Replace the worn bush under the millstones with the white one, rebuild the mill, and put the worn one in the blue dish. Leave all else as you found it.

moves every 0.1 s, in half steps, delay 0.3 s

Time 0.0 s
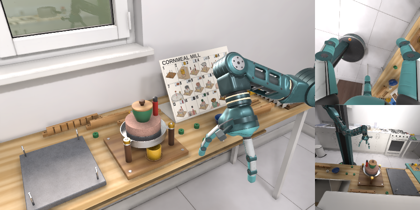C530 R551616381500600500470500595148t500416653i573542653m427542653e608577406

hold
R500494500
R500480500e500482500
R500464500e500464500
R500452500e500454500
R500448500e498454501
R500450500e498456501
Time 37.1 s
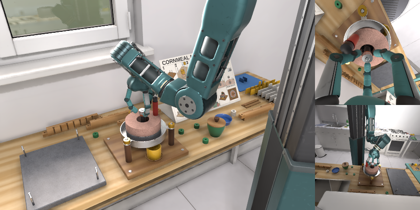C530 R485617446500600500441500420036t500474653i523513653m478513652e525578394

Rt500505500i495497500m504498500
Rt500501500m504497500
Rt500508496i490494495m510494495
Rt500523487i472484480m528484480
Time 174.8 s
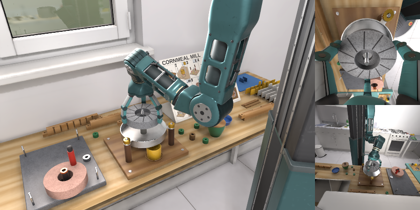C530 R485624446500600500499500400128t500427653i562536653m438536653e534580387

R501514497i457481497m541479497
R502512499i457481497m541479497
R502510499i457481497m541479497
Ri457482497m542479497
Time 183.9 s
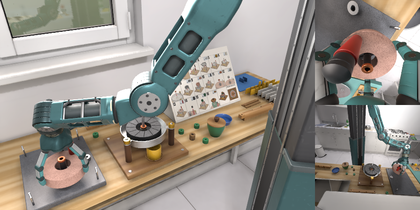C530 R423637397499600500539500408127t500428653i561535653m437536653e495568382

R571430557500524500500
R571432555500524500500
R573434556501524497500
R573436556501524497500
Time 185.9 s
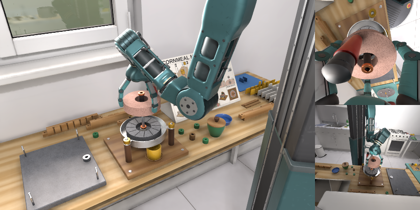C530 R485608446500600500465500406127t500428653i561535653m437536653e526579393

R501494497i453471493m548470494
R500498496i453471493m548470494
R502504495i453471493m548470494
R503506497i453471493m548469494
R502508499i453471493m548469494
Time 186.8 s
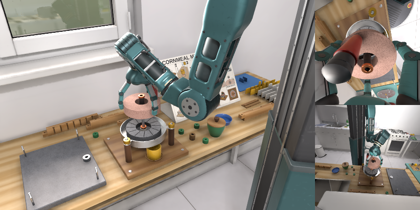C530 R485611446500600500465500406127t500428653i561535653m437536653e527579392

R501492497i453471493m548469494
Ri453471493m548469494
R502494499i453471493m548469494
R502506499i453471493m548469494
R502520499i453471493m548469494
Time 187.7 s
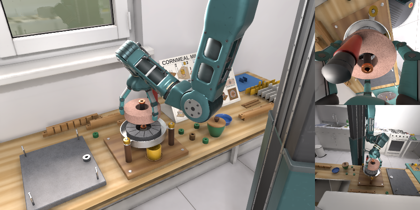C530 R485618446500600500465500406127t500427653i561535653m437536653e529579391

R501526497i453470493m548468494
R501524497i453470493m548468494
R501518497i454470493m548468494
R501510497i454470493m547468494
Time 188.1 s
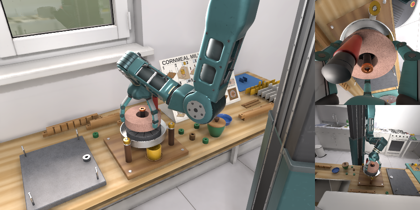C530 R485625446500600500465500406127t500427653i561535653m437536653e530579390

Ri454470493m547468494
R501496497i454470493m547468494
Ri454470493m547468494
Ri454470493m547468494
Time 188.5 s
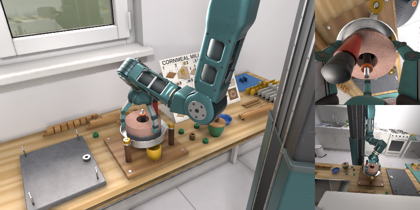C530 R485630446500600500465500406127t500427653i561535653m437536653e531580390

R502502499t500528501i464477498m536475499
R502502499500502500500t500509501i488492501m512492502
Rt500499500i501500500m499500500
Rt500499500
Rt500499500i501501500m499501500
Rt500498500i501501500m499501500
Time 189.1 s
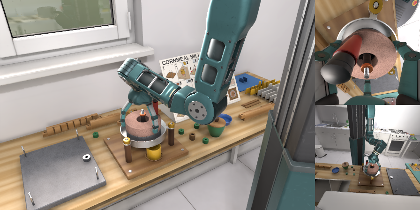C530 R485630446500600500464500407129t500426653i562536653m436537653e531580390

R499500498t500495500i504502500m496502500
Rt500496500i504503500m496503500
Rt500498500m498501500
hold
R500496500t500501500
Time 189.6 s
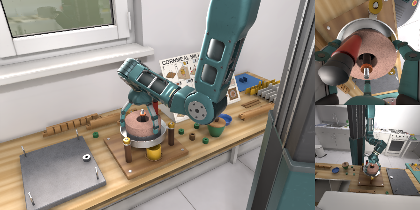C530 R485630446500600500464500407136t500423653i565537652m433539652e531580390

R500484500
R500470500
R500464500
R500468500
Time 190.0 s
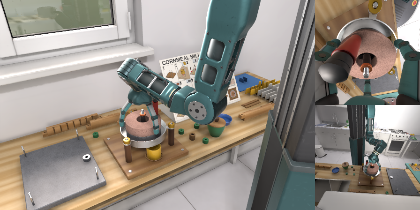C530 R485628446500600500464500407141t500421653i568539652m431540652e531580390

R500482500
hold
hold
hold
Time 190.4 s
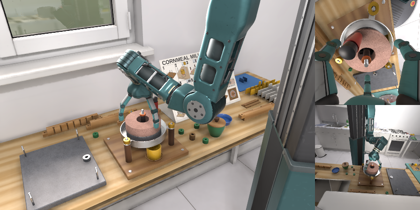C530 R485622445500600500464500407141t500421653i568539652m431540652e530579390

hold
R500472500t500505500i495497500m505497500
R500444500t500511500i490494500m510494500
R500426500t500511500i490494500m510494500
R498420501t500508500i490494500m510494500
R490426498499490498500t500505500i490494500m510494500
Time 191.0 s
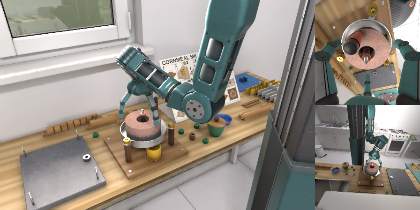C530 R485616446500600500464500407130t500426653i563537653m436537653e529579391

R479446491499480498500t500504500i490494500m510494500
R456494482500474500500t500505500i490494500m510494500
R433540474500470500500t500507500i490494500m510494500
R424562469500468500500t500509500i490494500m510494500
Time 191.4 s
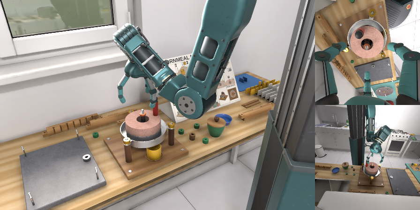C530 R483602445500600500469500405108t500435653i553530652m447531652e524578394

R422564469500468500500t500509500i490494500m510494500
R421564470499468503500t500509500i490494500m510494500
R421564470499468503500t500508500i490494500m510494500
R422564469499468503500t500511500i489494500m510494500
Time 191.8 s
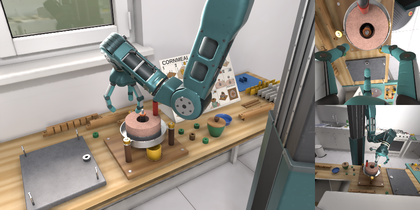C530 R470610439501600500491501400084t500444653i541524652m459524652e522578393

R422564469501468502500t500512500i490494500m510494500
R422566468501468502500t500512500i495497500m505497500
R422566468499468503500t500513500i496498500m505497500
R425566471499468503500t500504499i496497499m504498499
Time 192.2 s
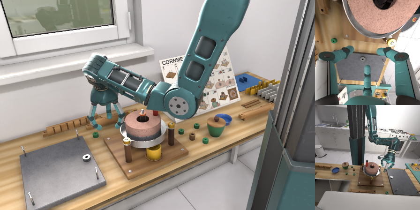C530 R451626432501600500518500402055t500457653i527516653m472516653e515576392

R431566475501468502500t500512496i483490493m518490493
R456556483501476502500t500504500i499500500m501500500
R480544493499484503500t500509498i492495497m508495497
R495526498500490504500t500500502i508505503m492505503
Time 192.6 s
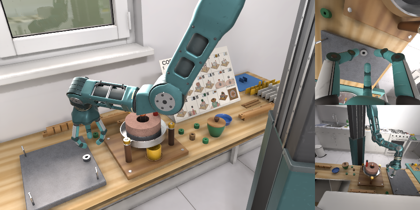C530 R436638426501600500538499408041t500467652i523513652m477513652e507573392

R500512500
hold
hold
hold
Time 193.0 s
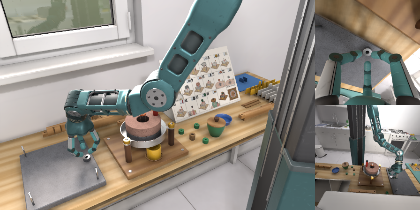C530 R432646424500600500549500413029t500474652i518510651m482511651e502571393

hold
R500516500
R500530500
R501532502
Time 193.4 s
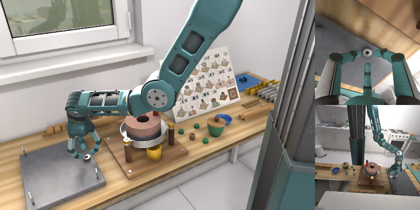C530 R432647424500600500549500413037t500473653i523513652m477513652e502571392

R499526503
R498516501500500500500
hold
hold
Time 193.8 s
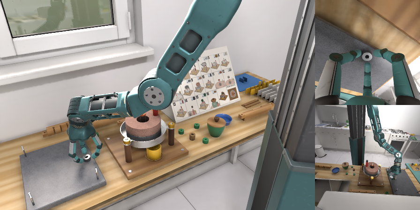C530 R432652424500600500548500413037t500473653i523513652m477513652e500570393

hold
Rt500505500i496498500m504498500
hold
Rt500506500m504498500
Rt500505500i496498500m504498500
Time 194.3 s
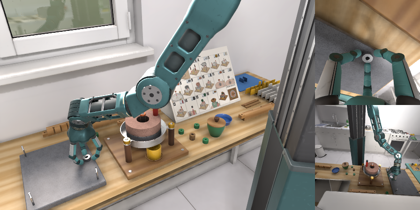C530 R432654424500600500549500413037t500473653i523513652m477513652e499569393

Rt500505500i496498500m504498500
Rt500506499m504498500
Rt500502499i499499499m501499499
Rt500507497i491495496m509495496
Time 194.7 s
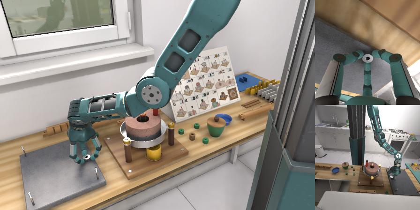C530 R432654424500600500549500413026t500480653i519511652m481511652e499569393

Rt500513493i484491491m516491491
Rt500517491i479488488m520488488
R500488500
R500468500m519489489
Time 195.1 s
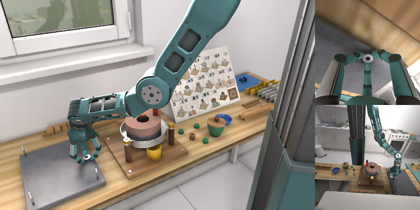C530 R432654424500600500549500413023t500481653i518510652m483510652e499569393

R510448504t500515493i481489489
R528432510500498500500
R552426520
R570432527
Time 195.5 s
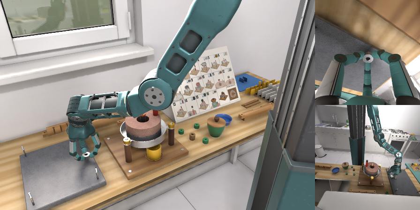C530 R432649424500600500549500413021t500482652i517510652m483510652e501570393

R581438534499498498500
R585440534
R585442534500498500500
R584442535500498500500
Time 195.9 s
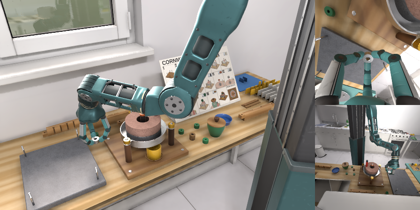C530 R446633430500600500550500413021t500482652i517510652m483510652e517577391

R584440535499498498500
R584440535499498498500
R585442534499496498500
R584442535
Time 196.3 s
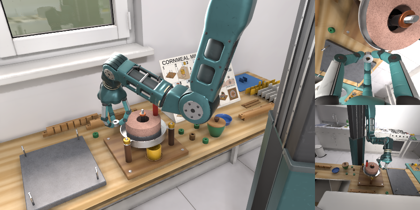C530 R462621437499600500551501414021t500482652i517510652m483510652e527579390

R568462528
R544496518
R521516509501498497500
R506514504
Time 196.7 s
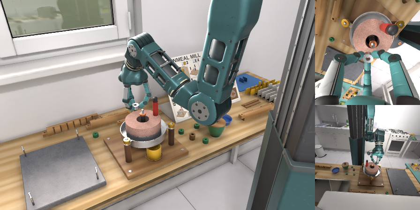C530 R482608445499600500553500415021t500482652i517510652m483510652e534580389

R500508500
hold
R500500500
hold
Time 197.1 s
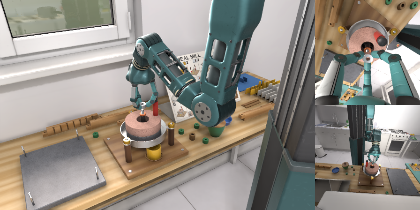C530 R485611446500600500553500415021t500482652i517510652m483510652e536580387

hold
R498506501
R497512503
R499516503
R500516500
R502518499
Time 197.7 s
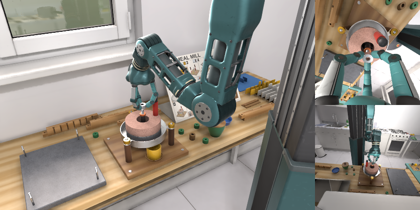C530 R484612446500600500553500415021t500482652i517510652m483510652e536580387

R500516500
R500510500
hold
hold
